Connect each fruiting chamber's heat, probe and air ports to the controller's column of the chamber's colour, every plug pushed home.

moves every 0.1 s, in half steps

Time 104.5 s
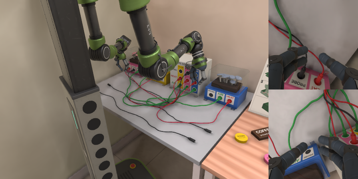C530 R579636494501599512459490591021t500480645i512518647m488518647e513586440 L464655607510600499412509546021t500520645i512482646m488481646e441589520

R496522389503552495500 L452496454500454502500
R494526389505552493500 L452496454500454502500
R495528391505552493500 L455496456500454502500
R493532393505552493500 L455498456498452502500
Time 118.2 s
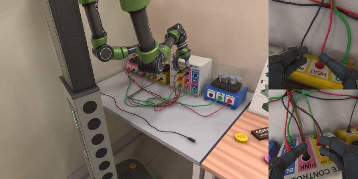C530 R560629523492598520433480572021t500480646i512518646m488518647e512583451 L517655572521597489429523566022t500520645i512481646m488481646e446588522

R485504350501542496500 L363488511499458506500
R485512350505544493500 L365494510500454508500
R487520352507546493500 L369498508500452508500
R486524356507550493500 L375498506500452508500
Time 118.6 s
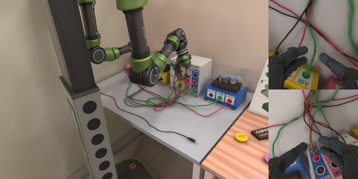C530 R558630502500597523449480584021t500480646i512518646m488518647e503588433 L498654574520598493415521549022t500520645i512481646m488481646e435588514

R487528362505550493500 L378500504500452508500
R489530370503552495500 L382500501500452508500
R490532376502550498500 L384502499500452510500
R489532382500552500500 L385500498500452510500
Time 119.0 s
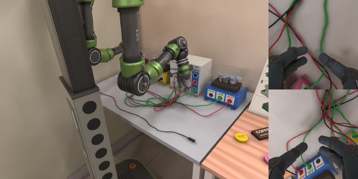C530 R557636479510596525477478595021t500480646i512518646m488518647e492588418 L477654575517599498404517522022t500520645i512481646m488481646e430587506

R490534386498552502500 L387500496500450508500
R490534388496552503500 L389500493500450508500
R490536390496550503500 L388502490500450508500
R489538392495550505500 L387502488500452508500
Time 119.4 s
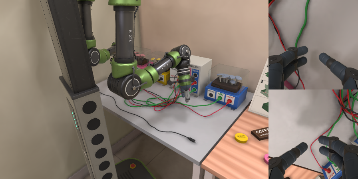C530 R556641461515597520505479598021t500480646i512518646m488518647e483587412 L459654574513599502401513495022t500520645i512481646m488481646e430586499

R489540394495550505500 L385504486500452508500
R492544396493552507500 L383506484500452508500
R492546398492550510500 L380508483500452510500
R492550398490550512500 L376512480500452510500
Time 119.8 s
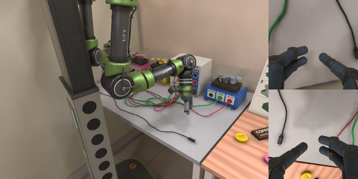C530 R554648444515598513532483593021t500480646i512518646m488518647e477585412 L440655572508600504405509469022t500520645i512481646m488481646e434585492

R492556400488548513500 L371518477500452508500
R495562403489548514500 L372528472500454508500
R496570409489546516500 L378540471498458509500
R495572422491542514500 L397550475500464508500
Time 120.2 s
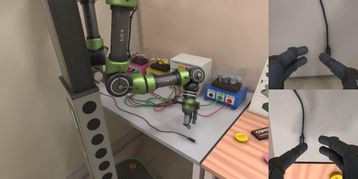C530 R554657430510599505554490584021t500480646i512518646m488518647e476586417 L422659568504600505414506449022t500520645i512481646m488481646e444584491

R495572442492532512500 L425556482499472506500
R497558464495522507500 L455550489499482504500
R498538482 L476532494
L489516496500496502500
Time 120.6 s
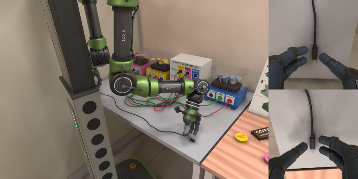C530 R553667423505600501566496575021t500480646i512518646m488518647e480587421 L413667566501600505422504438022t500520645i512481646m488481646e447585495

L496504499500498502500
hold
hold
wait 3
L500502502
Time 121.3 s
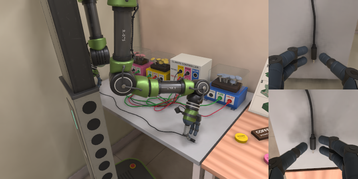C530 R553668422505600501567496574021t500480646i512518646m488518647e481587421 L412667566500600505422503437022t500520645i512481646m488481646e447585495

R500500500
hold
L498500500
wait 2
R498512500500502500500 L498512498
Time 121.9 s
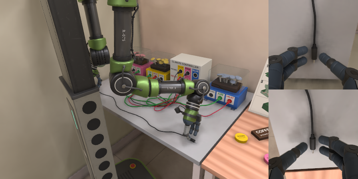C530 R553668423505600501567496574021t500480646i512518646m488518647e481587421 L412668566500600505422503437022t500520645i512481646m488481646e447585495

R498524500 L497524496
R498530500498502500500 L497532496500502500500
R500528500 L500532498
R500518500
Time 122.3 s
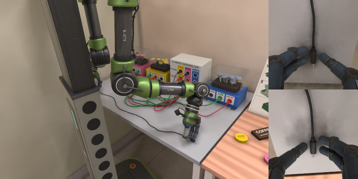C530 R553672423505600500567497574021t500480646i512518646m488518647e482587421 L412672566500600505422503438022t500520645i512481646m488481646e447586496

R500510500 L500512498
L500504498
hold
hold
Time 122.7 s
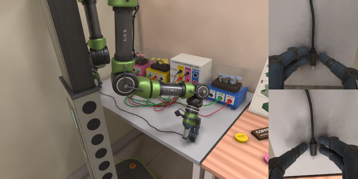C530 R553673423505600500567497574020t500481645i512518646m488518647e483587421 L412673566500600505421503438021t500519645i512481646m488481646e447586497

Rt500503500i500496500m500496500 Lt500497500i500504500m500504500
Rt500504500i500495500m500495500 Li500505500
Rm500495500 Lt500496500m500504500
Rt500504500i500495500m500495500 Lt500496500i500505500m500505500
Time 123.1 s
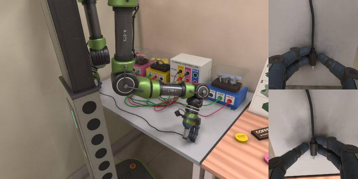C530 R553673423505600500567497574014t500483645i512514646m488514647e483587421 L412673566500600505421503438015t500517645i512486647m488485646e447586497

Rt500504500i500496500m500496500 Li500504500
Rt500504500 Lt500496500m500504500
Rt500501500i500499500m500499500 Lt500501500i500501500m500501500
Rt500507497i500494498m500493497 Lt500493497i500506497m500505497
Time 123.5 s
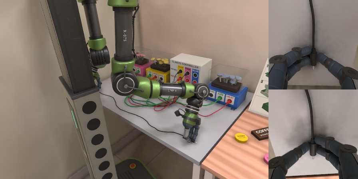C530 R553673423505600500567497574010t500485645i512511647m488512647e483587421 L412673566500600505421503438010t500515645i512488647m488488647e447586497

Rt500515493i500488495m500487494 Lt500485493i500512495m500512495
Rt500520490i500484493m500483492 Lt500479490i500516493m500515493
Lt500481491
Rt500519491i500485493 Li500515493
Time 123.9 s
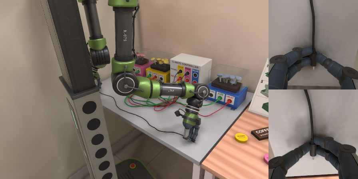C530 R553673423505600500567497574006t500487644i512509646m488511646e483587421 L412673566500600505421503438006t500512644i512490646m488489646e447586497

hold
hold
R500490500 L502482502
R502476502 L507462507500502498500
R507458507502496500500 L522438520500506498500
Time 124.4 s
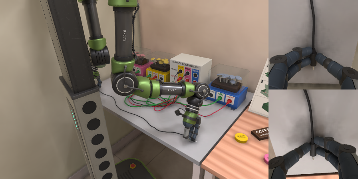C530 R553671423505600500567497574005t500487644i512509646m488511646e482587421 L413670567501600505421504438006t500512644i512490646m488489646e447586496

R513444514504488499500 L541424533500512498500
R521436522505480497500 L569424548501518496500
R529436531505472497500 L592432555501524494500
R536442540505466497500 L614446553501528494500
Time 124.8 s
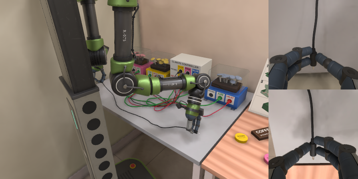C530 R557661427506600503559494581005t500488644i512509646m488511646e481587420 L424658574503600505416505447006t500512644i512490646m488489646e443586496

R540450547508462498500 L630458540500530492500
R543462553508462500500 L638464520500532492500
R543474555508462500500 L641464501504536491500
R541484555506462501500 L639462483506540489500
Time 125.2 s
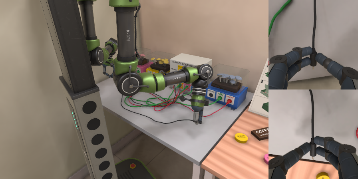C530 R564656435505600508541491591005t500488644i512509646m488511646e486588420 L446652577507600505408508463006t500512644i512490646m488489646e436586498

R539490555506462501500 L636462467509542486500
R537494554508460500500 L634462457511544484500
R537494554508460500500 L630462448511546482500
R535496552508462498500 L628460444511546482500
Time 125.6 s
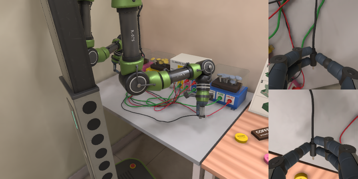C530 R570655444502599513520487597005t500488644i512509646m488511646e492588422 L467646571516598508402517487006t500512644i512490646m488489646e427585498

R533496553508462498500 L627460440508548480500
R532498551508462498500 L626462438508548480500
R534498550508462498500 L626464436506548480500
R532498551508462498500 L626464434504546481500
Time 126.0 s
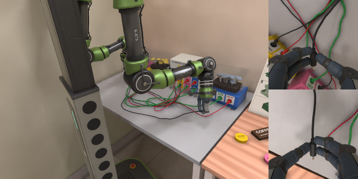C530 R576654452500599517500483599005t500488644i512509646m488511646e497589424 L488640562527596507404526513006t500512644i512490646m488489646e421585502

R534496550508462498500 L625464432504546481500
R532498551508462500500 L625466430503544483500
R532498551508462500500 L627468430503544485500
R532498551508462498500 L627470430502544487500
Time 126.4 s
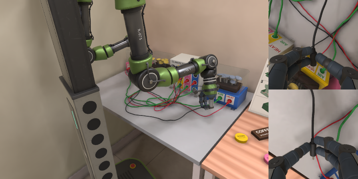C530 R581654461496598520479479596005t500488644i512509646m488511646e503588426 L508635551536593502413533536006t500512644i512490646m488489646e423586511

R533498553510462498500 L627472430502544487500
R533498553508462498500 L626476428500542490500
R535496554508462498500 L624478429500540492500
R534498557508460498500 L626482428499536496500
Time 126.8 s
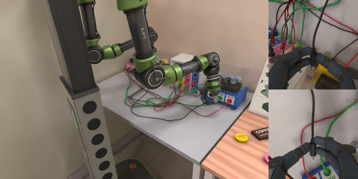C530 R587654469491597523459475588005t500488644i512509646m488511646e508588430 L528631540540592494425536555006t500512644i512490646m488489646e434588517

R534498559508460498500 L626484428500534498500
R535502562508462498500 L626488428498532500500
R533506565508462498500 L626492428496530503500
R530514571508462498500 L626500428498526509500
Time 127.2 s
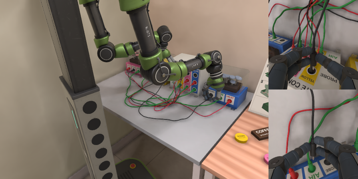C530 R592655479487596525441472576005t500488644i512509646m488511646e515586434 L549630528537592486435536567006t500512644i512490646m488489646e452588519

R525522575508464498500 L626508428496522513500
R516534570508468498500 L621520431497518515500
R508542564506474499500 L610530439497514515500
R503542548 L586538459498510511500
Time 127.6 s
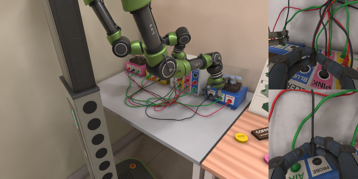C530 R595661490483595525429470564005t500488644i512509646m488511646e521584440 L568634517528594482439532573006t500512644i512490646m488489646e475582518

R503536536 L561540478
R500522520502496500500 L533530491500502502500
hold
hold
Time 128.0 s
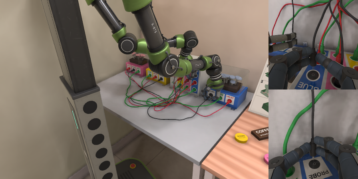C530 R596664494482595526427469562005t500488644i512509646m488511646e524583443 L574638516525595481440531574006t500512644i512490646m488489646e484578517

hold
hold
hold
R504500507500504500500 L506500509500502498500
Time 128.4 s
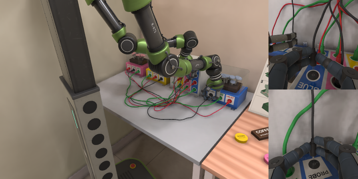C530 R596664494482595526427469562005t500488644i512509646m488511646e524583443 L574638516526595482440531574006t500512644i512490646m488489646e484578517

R507500513500506500500 L513502514502502498500
R509500516 L516502517502502498500
R512498518 L516500517
R511498516 L513498516
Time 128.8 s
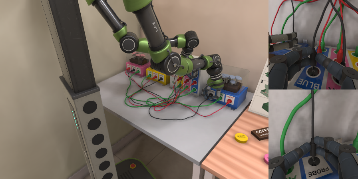C530 R598665496482595526429469563005t500488644i512509646m488511646e527581445 L577639518526595482441531574006t500512644i512490646m488489646e486577517

R511496514 L513496516
R511496512 L511496512
R510496510 L509496513
R510496510 L509496513
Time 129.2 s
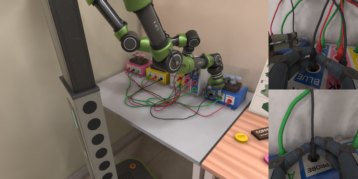C530 R599665498482595526429469563005t500488644i512509646m488511646e529580447 L579639520526595482441531574006t500512644i512490646m488489646e488576518

R513496512 L511496514
R513496514 L513496514502500498500
R513496516 L513496516
R516496517 L516496517
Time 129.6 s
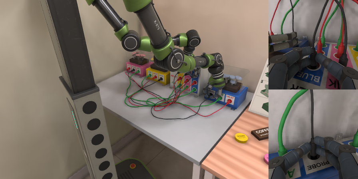C530 R600664499482595526429469563005t500488644i512509646m488511646e531579448 L580638521526595482441531575006t500512644i512490646m488489646e489575518

R518496519 L516498519
R516498517 L516498517
R516498517 L516498519
L518500519
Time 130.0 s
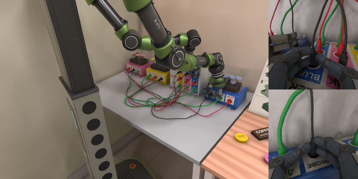C530 R601664499481595526429469564005t500488644i512510646m488511646e533577450 L580638521526595482441531575006t500512643i512489646m488489646e491574519

L516500517
R510500510 L510500510
R503500504 L503500504500498498500
R498500500 L500500500
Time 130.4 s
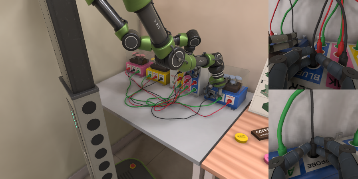C530 R601664499482595526429469563005t500488644i512510646m488511646e533578449 L580638521526595482441531575006t500512643i512489646m488489646e490574519

R498500498 L498500498
R498500498500500500500
hold
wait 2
Rt500515493i500487494m500485494 Lt500485493i500513494m500513495
